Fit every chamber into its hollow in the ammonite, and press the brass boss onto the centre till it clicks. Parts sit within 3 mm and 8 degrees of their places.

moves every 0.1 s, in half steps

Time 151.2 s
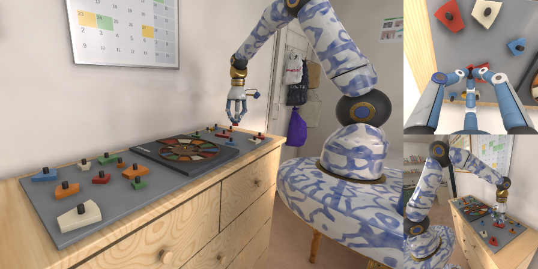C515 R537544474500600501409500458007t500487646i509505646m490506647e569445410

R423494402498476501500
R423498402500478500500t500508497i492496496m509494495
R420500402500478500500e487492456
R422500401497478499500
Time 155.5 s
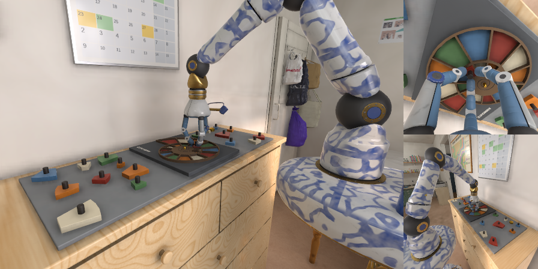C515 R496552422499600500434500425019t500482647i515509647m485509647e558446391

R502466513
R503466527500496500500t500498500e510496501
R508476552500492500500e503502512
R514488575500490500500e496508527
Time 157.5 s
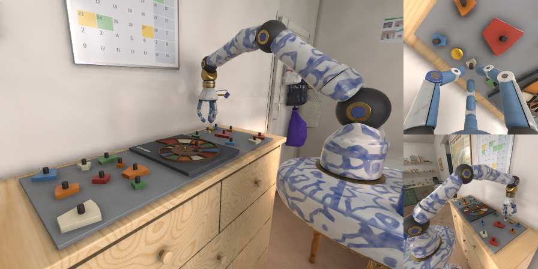C515 R508547493499600500463499407024t500480647i518510647m483510647e555466428

hold
hold
R499510498
R499522498
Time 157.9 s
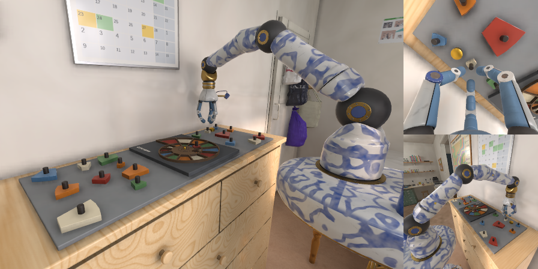C515 R508548492499600500463500407024t500480647i518510647m483510647e555467428

R501532497e489508498
R501534497
R499528498
R500524500t500503500i498499500m503498500
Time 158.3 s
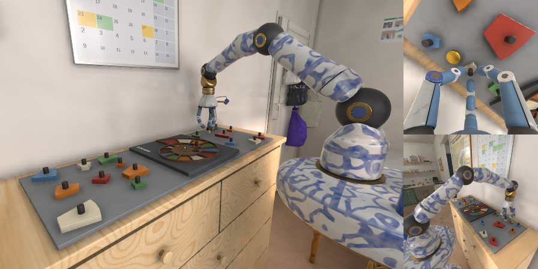C515 R508555492499600500463499407024t500480647i518510647m483510647e553468429

R500516500t500505500i496497500m505497500
R500508500t500505500
R500502500t500505500i495497500m506497499
Rt500505500i495498500m506497499
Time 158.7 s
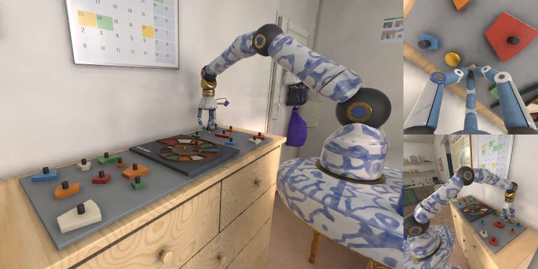C515 R508557492499600500463499407012t500486647i513507647m489507647e553469429

Rt500505500i495498500m505497500
Rt500501500i495497500m500499500
Rt500503498i496497497m504497497
Rt500506497i492495495m508495495
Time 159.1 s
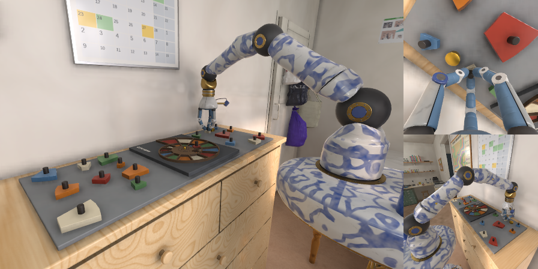C515 R508557492499600500463499407009t500487647i511506647m490506647e553469429

Rm509495495
R500492500t500507497
R501480497t500506497
R499464491500508500500
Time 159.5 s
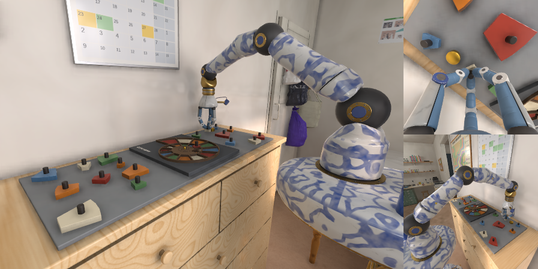C515 R508554492499600500463499407008t500488647i511506647m491506647e553468429

R497452481500518500500
R493448461500536500500
R493454442500552500500
R489470423500568500500
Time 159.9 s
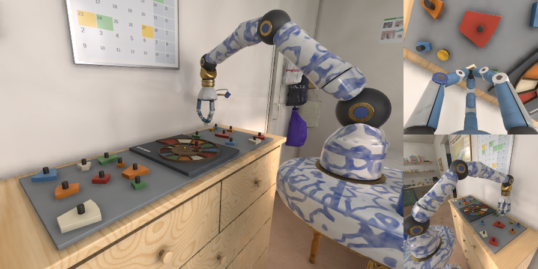C515 R507544483499600500437499422008t500488647i511506647m491506647e554461422

R488484410499580498500t500507496i491495495m509494494
R487494405499586498500t500508496i490494494m511494494
R485498402499590498500t500509496
R486498403499590498500e494474427
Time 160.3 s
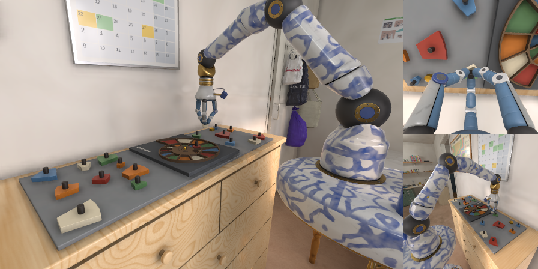C515 R504543463499600500404499473007t500488646i510506646m491506646e554453407

R486500403499588498500
R486500403500588500500
R486500403500590500500
R487498405499588498500
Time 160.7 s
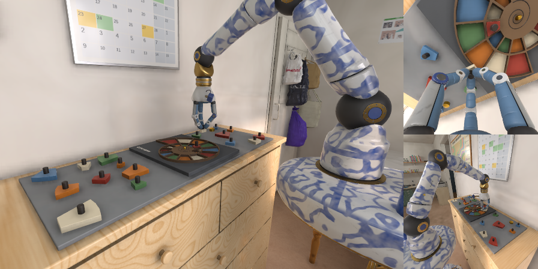C515 R501543443499600500406499535007t500488647i511506646m491506646e555448393

R486498403499588498500
R486500403500590500500
R487500408500588500500e508492440
R489504423498574501500e504496449
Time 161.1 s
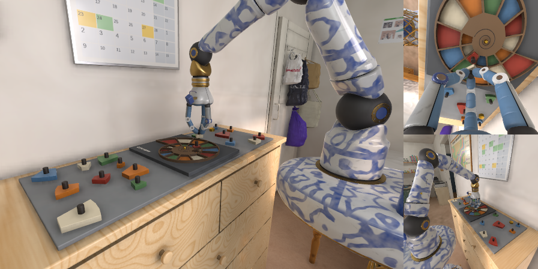C515 R498543423500600500444500583007t500488647i511506646m491506646e557446380

R491508439498556501500
R494518463500534500500
R498526482500518500500
R498526494t500507496i492495495m509494494
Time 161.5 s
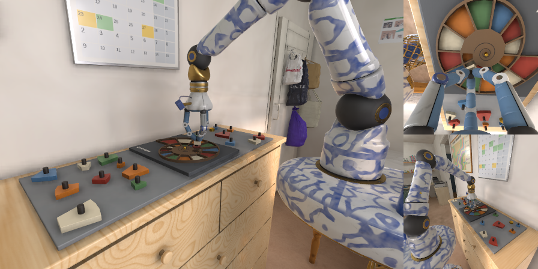C515 R497548417499600500464500593007t500488646i511506646m491506646e556446375

R500518500t500506497i493496496m507495496
R500510500
R500506500
hold
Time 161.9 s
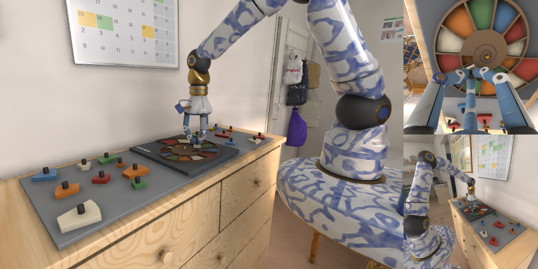C515 R497550416499600500464500593007t500488646i511506646m491506646e555447375

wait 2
R501502502
R501506502499502498500
R501508502
R500510500
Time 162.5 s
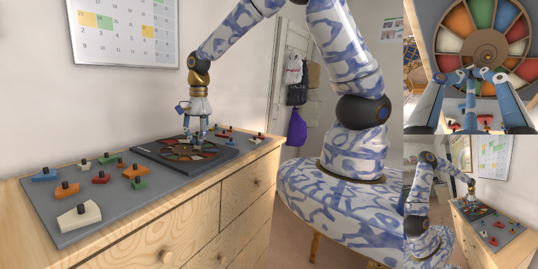C515 R497551417500600499464501593007t500488646i511506646m491506646e554448375

R502510499
R502510499
R500508500
hold
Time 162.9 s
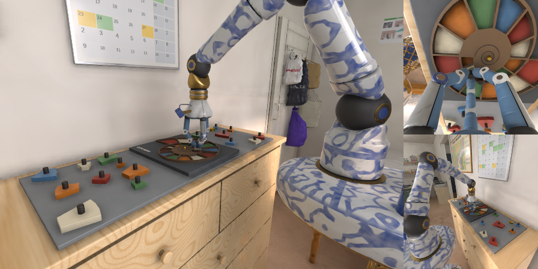C515 R497553416500600499464501593007t500488646i511506646m491506646e553448375

hold
hold
R500500500t500503499i496498498m504497498
Rt500501500i499500500m501500500
Rt500499500i501500500m499500500
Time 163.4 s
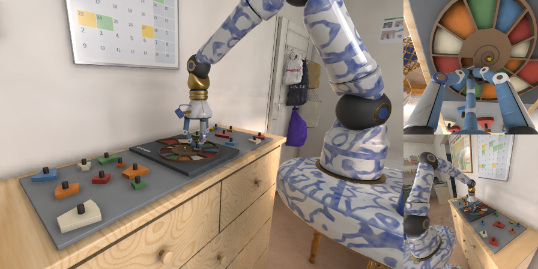C515 R497553417500600499464501593009t500488647i511506647m490506647e553448375

Rt500498500i501501500m499501500
Rt500498499i502501499m498501499
Rt500497499i503501499m497501499
Rt500496500i503502500m496502500
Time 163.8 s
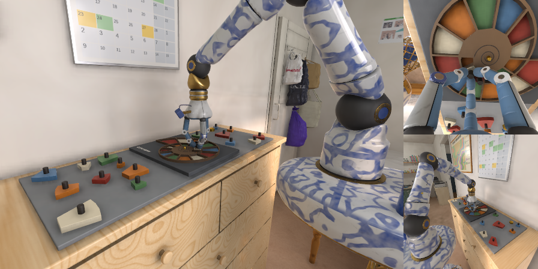C515 R497553417500600499464501593013t500485646i513507646m489507646e553448375

Rm496502500
hold
R500488500
R501476502t500498500i502501500m497501500
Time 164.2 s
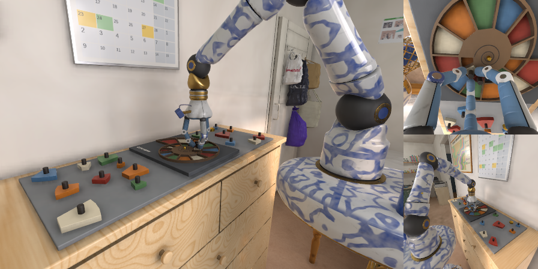C515 R497553417500600499464501593019t500482647i515509646m485509646e553448375

R507468510500494500500
R512466521500484500500
R520474544499470498500
R530486564499454498500
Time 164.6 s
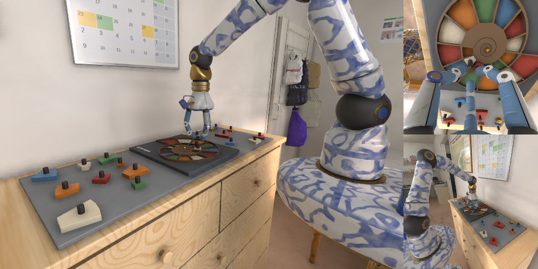C515 R498547419500600499457500590023t500480647i517510646m483509646e557446378

R540496586500440500500
R548498600500430500500
R551500605500426500500
R550500608500424500500
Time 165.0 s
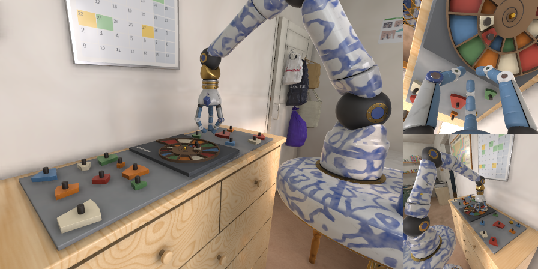C515 R509546441500600499418501558024t500480647i517510646m482510646e559445389

R551500605501422502500e503508555
R552500607501422502500
R551500605500424500500
R548500605500424500500
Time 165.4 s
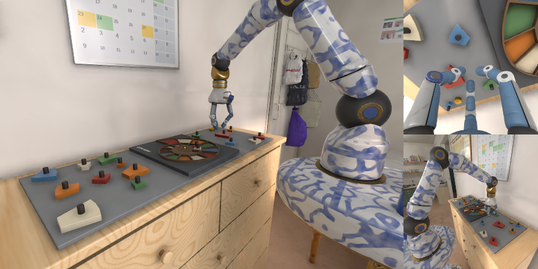C515 R519546463500600499400500507024t500480647i517510646m482510646e560448402

R543500589501436502500
R532500565501452502500
R518500538503470501500
R509504521502484499500
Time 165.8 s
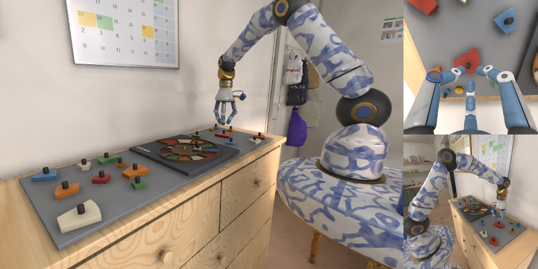C515 R526546477499600500404499471024t500480647i517510646m482510646e562450412

R503506508
R501506502
R500504500
R499502498
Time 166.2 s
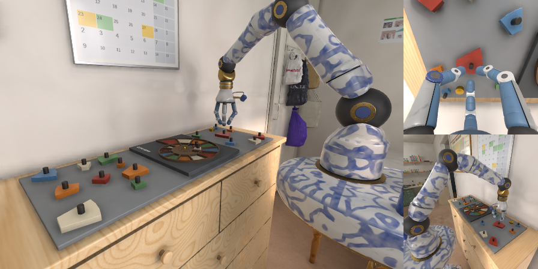C515 R526547478500600500405500468024t500480647i517510646m482510646e561451413

hold
hold
hold
R500510500
R499522498
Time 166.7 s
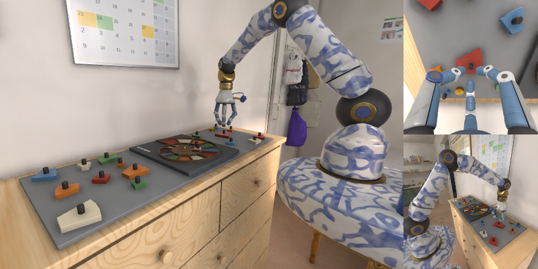C515 R526549478500600500405500469024t500480647i517510646m482510646e561451413

R499530498
R500530500
R500528500
R500524500t500503500i498499500m502499500
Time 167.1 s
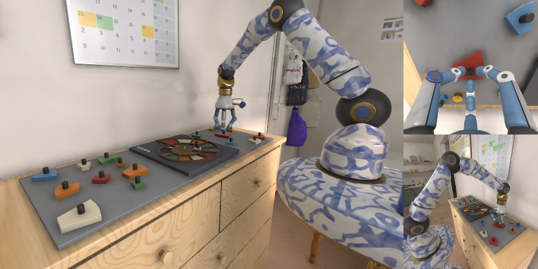C515 R526555478500600500405500469024t500480647i517510646m482510646e559453415

R502516499t500505500i496498500m504498500
R500508500t500505500
R500502500t500505500i496498500m504498500
Rt500505500i496497500m504498500
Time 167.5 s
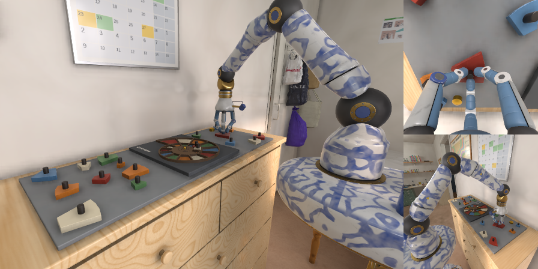C515 R526557478500600500405500469014t500486647i513508647m486507646e559454415

R500500500t500505500i496497500m504498500
R500500500t500505500i496497500m504498500
Rt500501499i499499499m501500499
Rt500504497i495497497m505497497
R500500500t500507495i490495494m509495494
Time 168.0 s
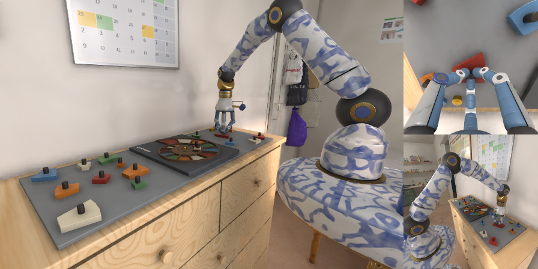C515 R526557478500600500405500469009t500489646i511506647m489506646e559454415

R500492500t500509495i488494493m511494494
R499480498i489494494
R492462496501508502500
R483452489500518500500
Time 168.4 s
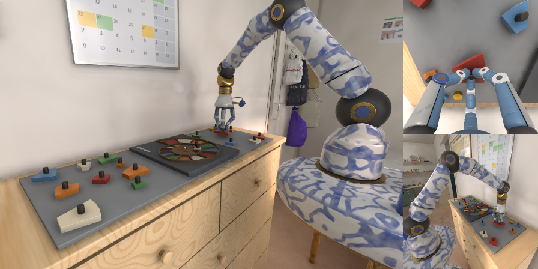C515 R525551478499600500404499472007t500490646i510506646m489506646e560452414

R467450479500534500500
R451456466499552498500e478498464
R433470453499570498500
R420484445500582500500
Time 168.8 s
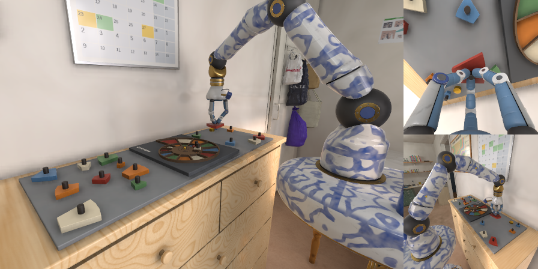C515 R514544470500600500401500512007t500490646i510506646m489506646e556452407

R416494446500586500500
R416496446500588500500
R417500445500588500500
R416500443500588500500
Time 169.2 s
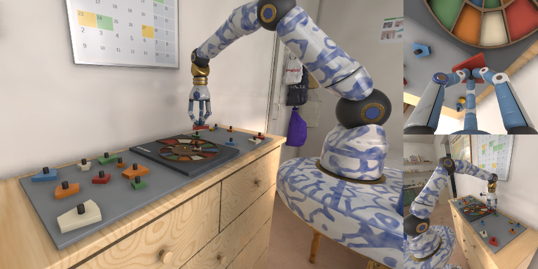C515 R496543458500600500427500569007t500490646i510506646m489506646e547456400

R416500443500588500500e453536462
R417500445500588500500e454538463
R417500445499588503500e456540467
R421500447499586503500
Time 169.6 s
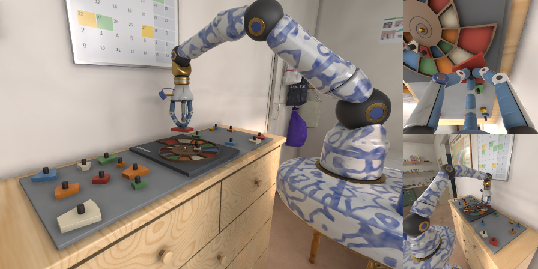C515 R481543448500600499474501597007t500490646i510506646m489506646e537464392

R433504453501572502500
R448510465501556502500
R469518479499534503500
R483526489498518501500
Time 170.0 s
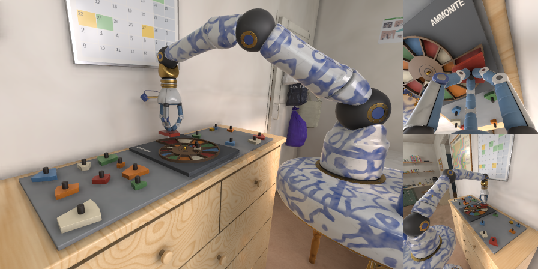C515 R469546440499600499516501599007t500490646i510506646m489506646e532471389

R493524497
R498518501501502502500
R503510501
R502504499
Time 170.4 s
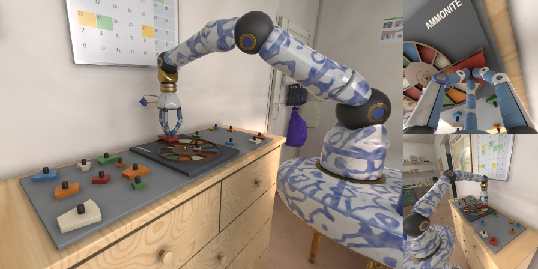C515 R469550440499600499518501598007t500490646i510506646m489506646e531472389

R500502500
hold
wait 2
R500500500
R500504500502498499500
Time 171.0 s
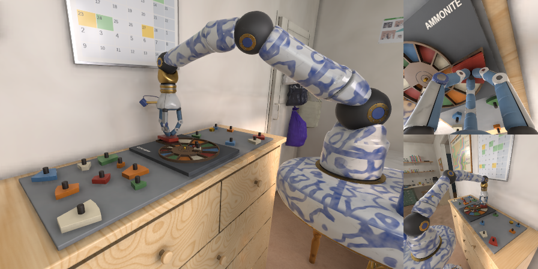C515 R469550440499600499518501598007t500490646i510506646m489506646e531472389

R502508499
R502510499
R500510500
R500510500
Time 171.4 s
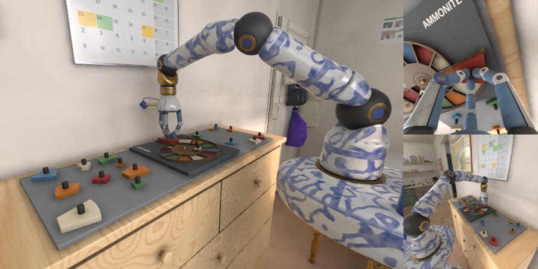C515 R469552440499600500517500599007t500490646i510506646m489506646e530473388

R500506500
Rt500507497i490493494m510493494
hold
hold
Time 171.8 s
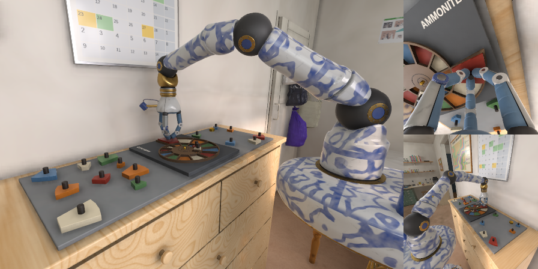C515 R469553440499600500517500599007t500489646i510505646m489506646e530473388

R500502500t500504498i495497497m505497497
Rt500501500i500501500m500501500
R501502502t500499500i501501500m499501500
Rt500498500i501501500m499501500
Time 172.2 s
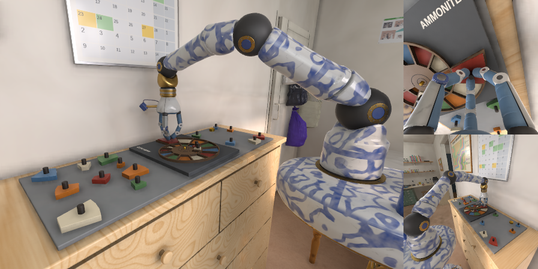C515 R469553440499600500517500599010t500489647i511507647m488507646e530473388

Ri502501500m498501500
Rt500497500i502501500m498501500
Ri503502500m497502500
Rt500496500m498501500
R500498500i502501500
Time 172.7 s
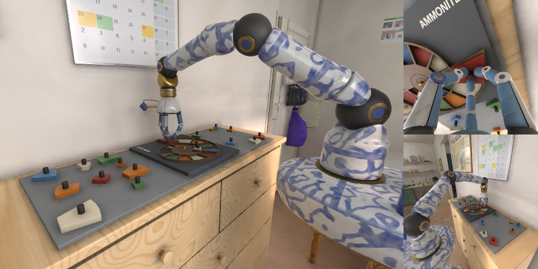C515 R469553440499600500517500599017t500485647i514508646m485508646e530473388

R500488500
R503474501t500497500i503501500m498501500
R508466509t500497500
R516466523i502501500
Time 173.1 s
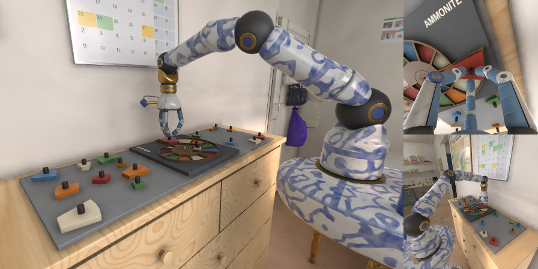C515 R470549440499600500517500599022t500481647i516509646m484509646e531472389

R531476547499498498500
R547486567499496498500
R562496586500494500500
R571500599500494500500e515496548
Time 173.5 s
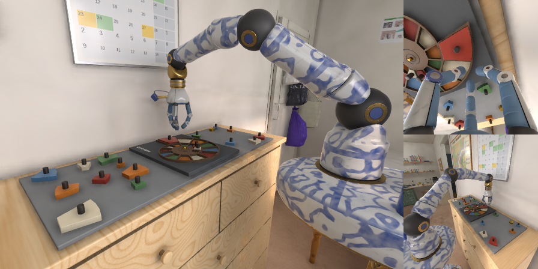C515 R478546453499600500515500599024t500480647i517510646m483509646e534469395

R574500607500494500500
R575500609500494500500
R577500608500494500500
R577500608500494500500
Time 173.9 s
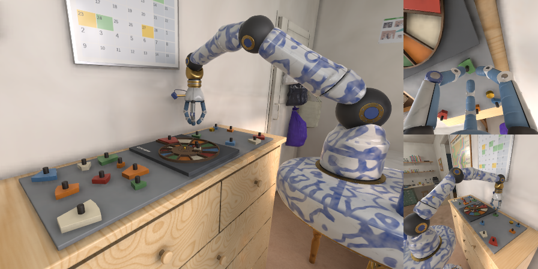C515 R494546476499600499510501599024t500480647i517510646m483509646e538470409

R573500605502494499500
R574500607502494499500
R575500609500494500500e529536577
R572500604501494502500
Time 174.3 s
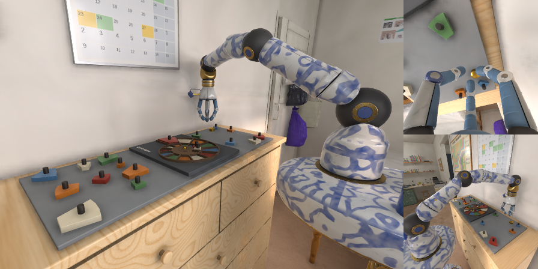C515 R509546498499600499506501600024t500480647i517510646m483509646e544475425

R559500585500494500500
R544500562
R527502537502498499500
R514504517
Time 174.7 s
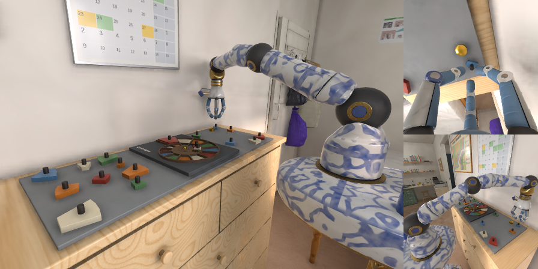C515 R519546511499600499503501600024t500480647i517510646m483509646e550482437

R503504505
R500504500
R498504501
hold
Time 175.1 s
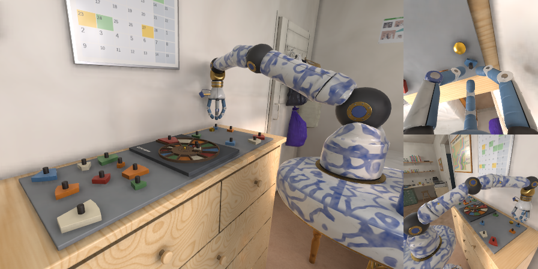C515 R520547512500600500503500600024t500480647i517510646m483509646e550483437

R500502500
hold
hold
hold
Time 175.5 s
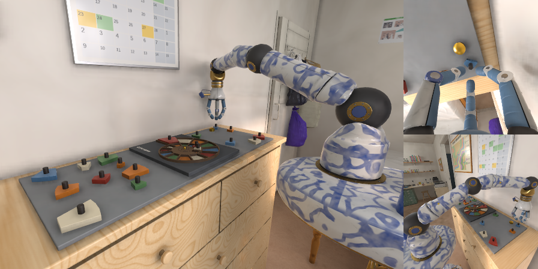C515 R520547512500600500503500600024t500480647i517510646m483509646e550483437

R500510500
R502520499
R502530499
R502532499
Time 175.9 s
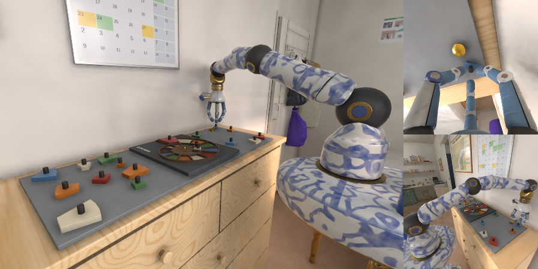C515 R520552512500600500503500600024t500480647i517510646m483509646e550483437

R501530502
R501524502t500503500i498499500m502499500
R500516500501500502500t500505500i496498500m504498500
R500508500i496498500
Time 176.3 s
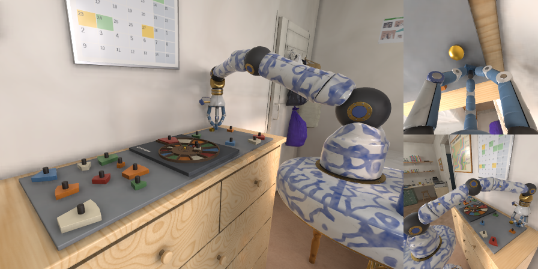C515 R520557512499600500503500600018t500483647i515509647m485508646e549484437

Rt500505500i496498500m504498500
Rt500505500i496498500m504498500
Rt500505500i496498500m504498500
Rt500505500i496498500m504498500
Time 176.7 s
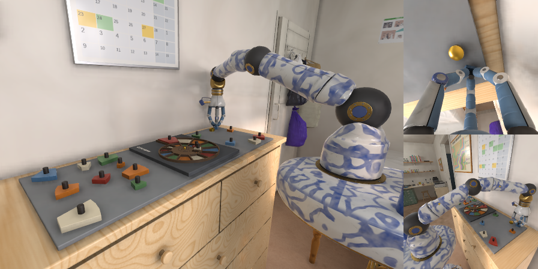C515 R520557513499600500503500600010t500488647i512507647m488507647e549484437

Rt500501499i499499499m501500499
Rt500504498i495497497m505497497
Rt500507496i491494494m509495494
R500492500t500509496i489493494m511493494
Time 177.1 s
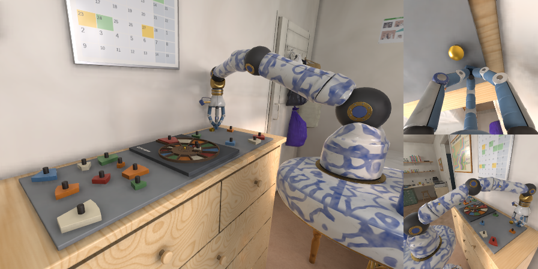C515 R520557513499600500503500600008t500489647i511506646m489506646e549484437

R501480497i489494494
R497464488500502500500t500508496
R492452474500504500500
R483448449500508500500
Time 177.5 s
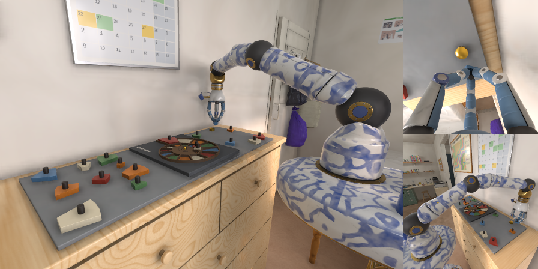C515 R519549509499600501505500600007t500490646i510506646m489506646e549480434

R476454425499512498500
R467470400499514498500e475442411
R461484384500516500500e474444400
R457492375498518501500e482448397
